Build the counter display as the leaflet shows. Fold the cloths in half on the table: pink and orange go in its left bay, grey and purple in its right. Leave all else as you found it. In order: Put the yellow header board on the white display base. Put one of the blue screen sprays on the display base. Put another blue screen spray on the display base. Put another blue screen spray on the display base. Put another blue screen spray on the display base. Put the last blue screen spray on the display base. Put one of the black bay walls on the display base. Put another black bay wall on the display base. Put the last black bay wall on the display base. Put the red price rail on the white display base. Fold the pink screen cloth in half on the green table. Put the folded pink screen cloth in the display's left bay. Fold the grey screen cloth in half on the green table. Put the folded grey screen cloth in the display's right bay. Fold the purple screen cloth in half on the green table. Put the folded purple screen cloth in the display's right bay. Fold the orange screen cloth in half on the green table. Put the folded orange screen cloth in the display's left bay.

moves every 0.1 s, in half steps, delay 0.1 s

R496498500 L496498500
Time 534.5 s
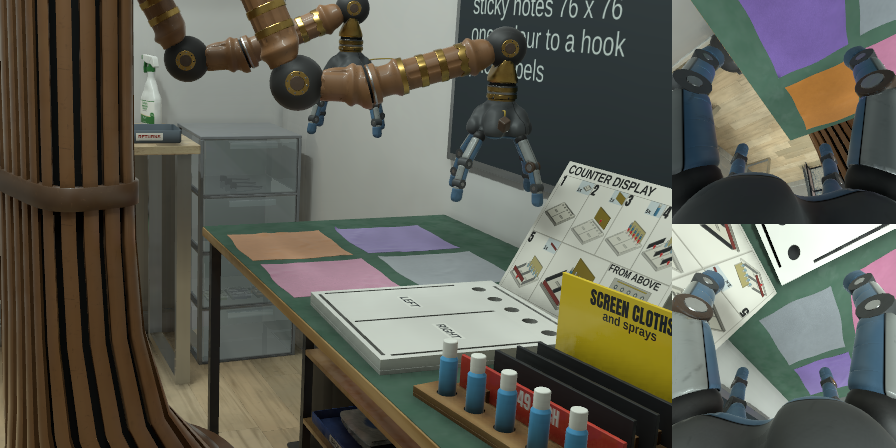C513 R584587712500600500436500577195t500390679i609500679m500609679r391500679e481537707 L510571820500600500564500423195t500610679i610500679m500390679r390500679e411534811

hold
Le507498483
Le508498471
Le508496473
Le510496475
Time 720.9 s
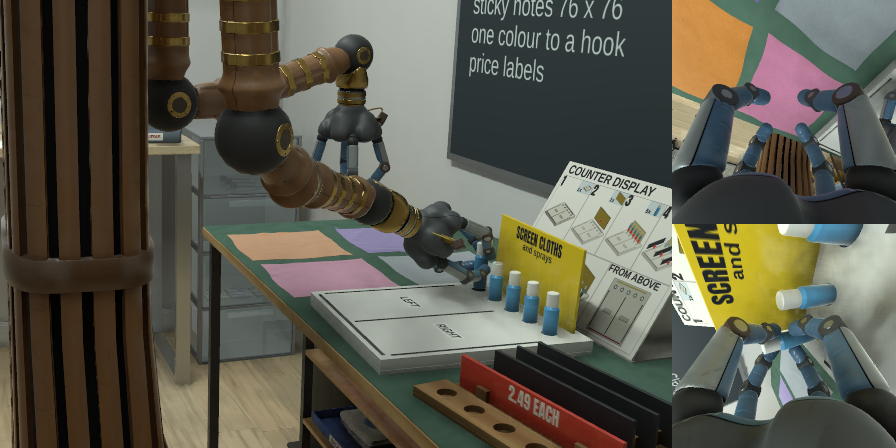C513 R575616683580545540440564548026t500480677i523499677m498527677r477500677e473545570 L510594731500600500600500510060t500540679i540500679m500460679r460500679e425546675

R500502498t497510494
R498502500t497510494
R498504498t497510495
R498506498t497510495
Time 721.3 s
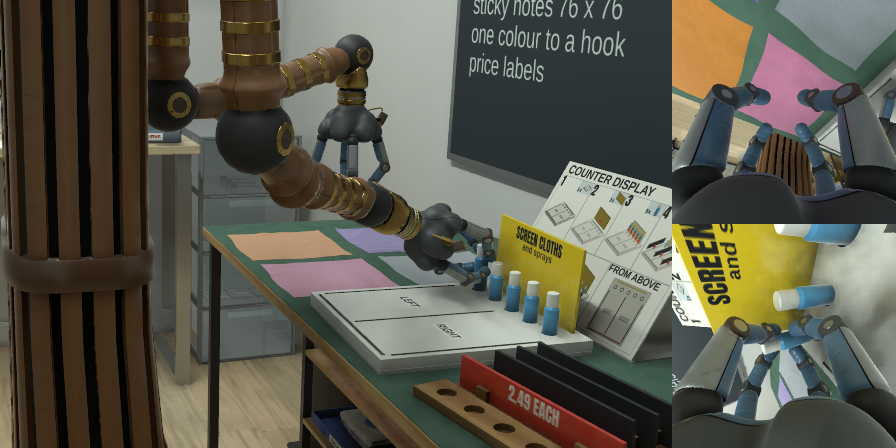C513 R575617684580545540440564548026t500480677i523499677m498527677r477500677e474545571 L510594731500600500600500510060t500540679i540500679m500460679r460500679e425546675

R498508498t497510495
R498506498t497510495
Rt497510494
Rt497510494
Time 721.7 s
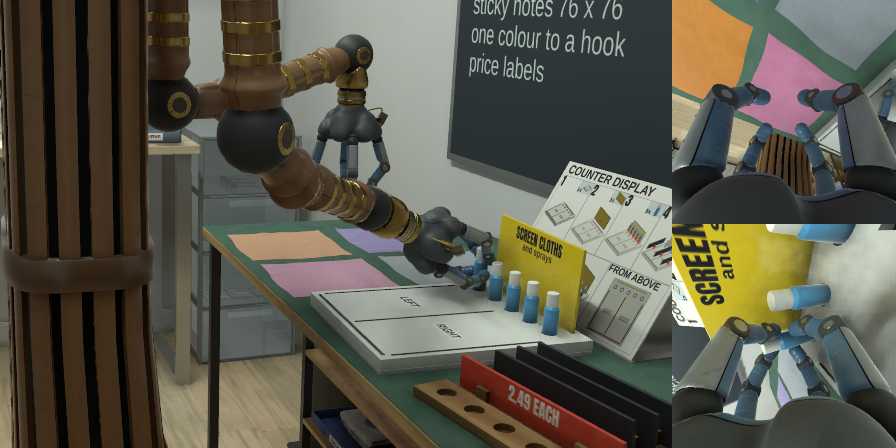C513 R575619684580545540440564548026t500480677i523499677m498527677r477500677e474545571 L510594731500600500600500510060t500540679i540500679m500460679r460500679e425546675

Rt497510494
Rt497510495
R500500498t497510495
R500504498t497510495
R498504496t497510495
R498504496t497510495
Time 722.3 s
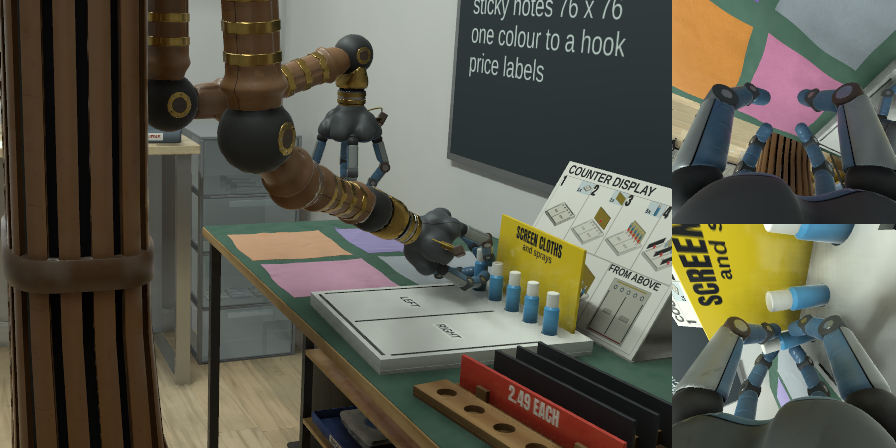C513 R575620684580545540440564548026t500480677i523499677m498527677r477500677e474545572 L510594731500600500600500510060t500540679i540500679m500460679r460500679e425546675

R498504498t497510494
Rt497510494
Rt497510494
Rt497510495
Rt497510495
Rt499505497i490504495m504490495r508496496
Rt500500499i499500500m500499500r501500500
Rt500499500i501500500m500501500r499500500
Rt500499500i502501500m501502500r499500500
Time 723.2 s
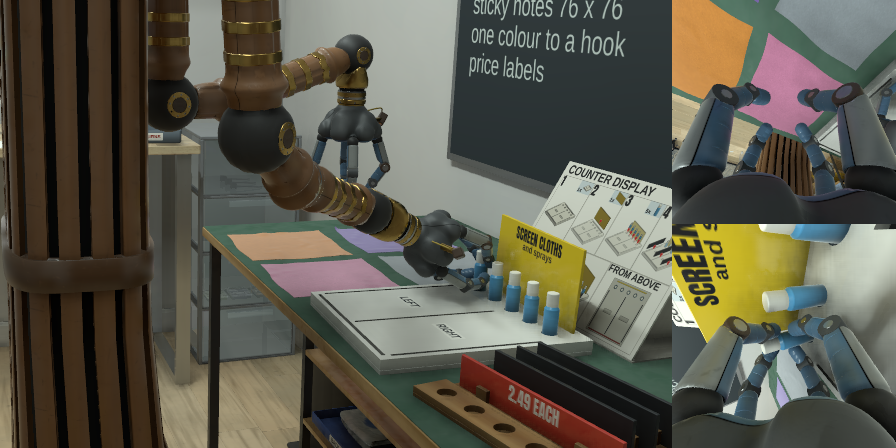C513 R575620684580545540440564548027t500479677i523498677m497527677r476501677e474545572 L510594731500600500600500510060t500540679i540500679m500460679r460500679e425546675

Rt500498500i502501500m502502500r498499500
Rt500497500i503501500m501503500r498499500
Rt500491500i508502500m502507500r493499500
Rt500491501i508502501m502507501r494500501
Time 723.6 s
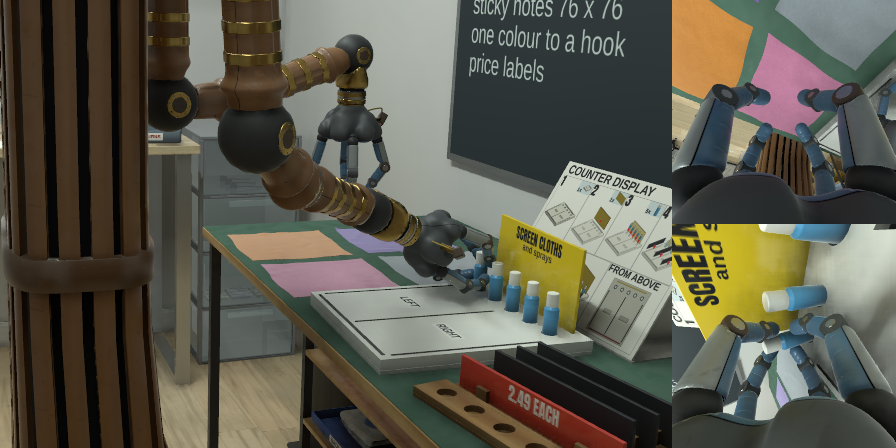C513 R575620684580545540440564548033t500477677i526498678m498530678r474500678e474545572 L510594731500600500600500510060t500540679i540500679m500460679r460500679e425546675

Ri505501501m502504501r495500501
Rt500497501m501500501r497500501
Rm500498501
Rm500498500
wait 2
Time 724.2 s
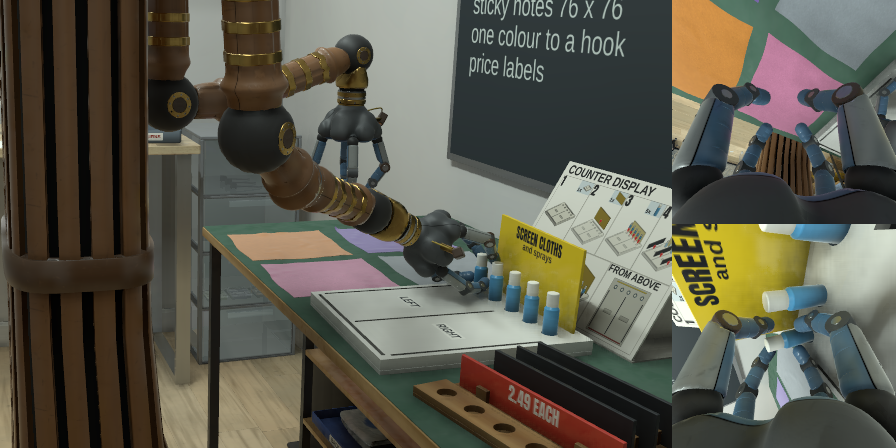C513 R575620684580545540440564548047t500467679i533500678m500534679r467500679e474545572 L510594731500600500600500510060t500540679i540500679m500460679r460500679e425546675

Rt500499500
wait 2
R498490498
R496480496
R494470496
R490460493
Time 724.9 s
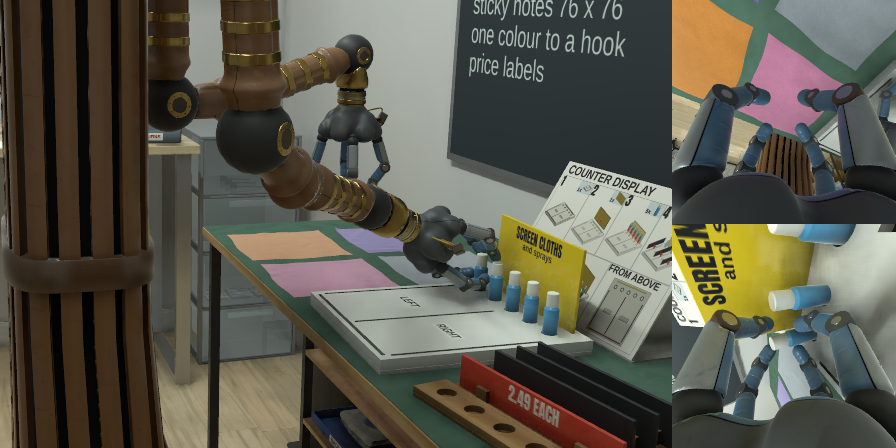C513 R575618683580545540440564548047t500467679i533500678m500534679r467500679e474545571 L510594731500600500600500510060t500540679i540500679m500460679r460500679e425546675

R481456487
R470458476
R459458465
R451458454500502500500
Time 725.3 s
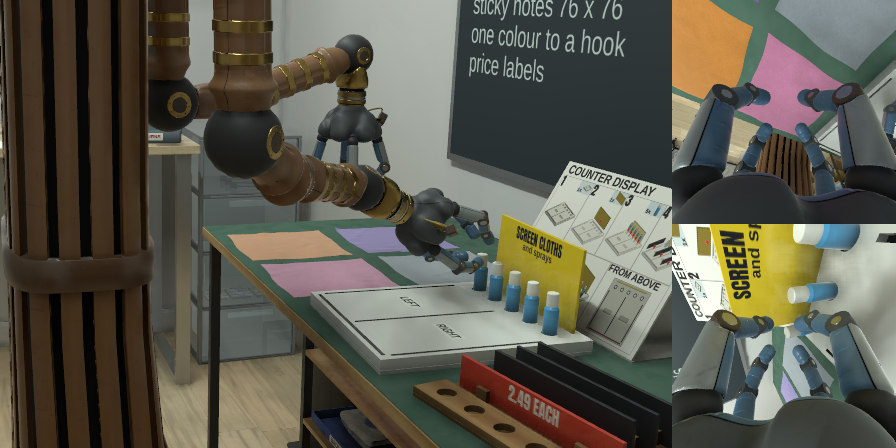C513 R570608680580545540440564548047t500467679i533500678m500534679r467500679e470546564 L510594731500600500600500510060t500540679i540500679m500460679r460500679e425546675

R460466447502506502500e484498441
R476476450504508506500
R490486469502506504500
hold
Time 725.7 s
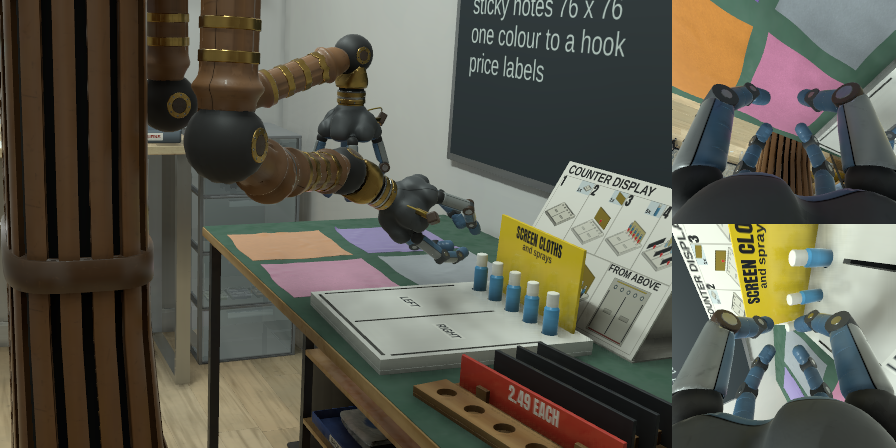C513 R562602670580547537440561551047t500467679i533500678m500534679r467500679e466545551 L510594731500600500600500510060t500540679i540500679m500460679r460500679e425546675

R500500498
hold
R498498494502502502500t500502500i498500500m500497500r503500500
R506498472503510508500t500508500i493500500m500492500r508500500
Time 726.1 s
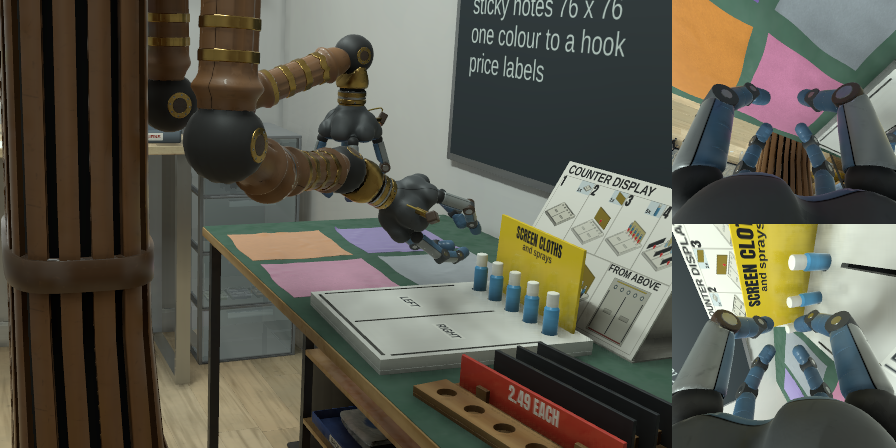C513 R562602669580548537440561551047t500467679i533500678m500534679r467500679e466545550 L510594731500600500600500510060t500540679i540500679m500460679r460500679e425546675

R514498449505518514500t500503500i498500500m500498500r501500500
R519498437505522518500t500504498i493500497m500493497r507500497
R521498437505522518500t500502500i499500500m500497500r502500500
R521498439505522518500t500503501i497500501m500496501r504500501
